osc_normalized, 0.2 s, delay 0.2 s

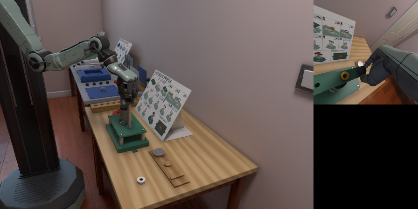R 505 524 1013, 0 0 -100, 70 72 0, 13, tips 17 33 148, 21 78 150, 8 53 84, -14 50 75. Base. Camera 1431 278 1397, -84 36 -40, 38 93 3

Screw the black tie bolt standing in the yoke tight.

[0.000, 0.000, 0.000, 0.000, 0.000, 0.000, 0.79, -0.087, 0.041, 0.003, 0.075, -0.042, 0.002, 0.000, 0.000, 0.000, 0.000, 0.000, 0.000, 0.000, 0.000, 0.000]
